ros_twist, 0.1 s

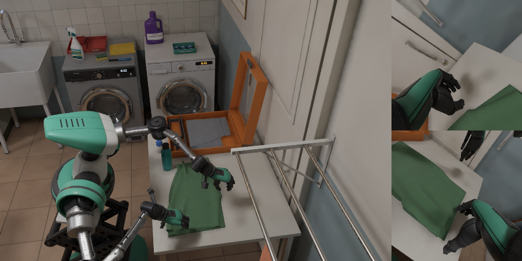R 437 -159 83, -7 13 -99, 97 26 -3, 94, tips 15 -8 124, 21 101 126, 4 101 125, -12 101 122, -28 101 104. L 676 -5 151, 8 17 -98, -100 -3 -8, 27, tips 15 -26 124, 21 -68 125, 4 -68 125, -12 -68 121, -28 -70 109. Base. Camera 554 -1171 1418, -1 79 -62, 100 0 -1

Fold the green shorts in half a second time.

right_twist: {linear: {x: 0.006, y: 0.040, z: 0.020}, angular: {x: -0.14, y: -0.08, z: 0.22}}
right_gripper: {position: 0.094}
right_thumb: {thumb_x: 0.000, thumb_y: 0.000, thumb_z: 0.000}
right_index: {index_x: 0.000, index_y: 0.000, index_z: 0.000}
right_middle: {middle_x: 0.000, middle_y: 0.000, middle_z: 0.000}
right_ring: {ring_x: 0.000, ring_y: 0.000, ring_z: 0.000}
right_little: {little_x: 0.000, little_y: 0.000, little_z: 0.000}
left_twist: {linear: {x: 0.000, y: 0.000, z: 0.000}, angular: {x: 0.00, y: 0.00, z: 0.00}}
left_gripper: {position: 0.027}
left_thumb: {thumb_x: 0.000, thumb_y: 0.000, thumb_z: 0.000}
left_index: {index_x: 0.000, index_y: 0.000, index_z: 0.000}
left_middle: {middle_x: 0.000, middle_y: 0.000, middle_z: 0.000}
left_ring: {ring_x: 0.000, ring_y: 0.000, ring_z: 0.000}
left_little: {little_x: 0.000, little_y: 0.000, little_z: 0.000}
cmd_vel: {linear: {x: 0.000, y: 0.000}, angular: {z: 0.00}}
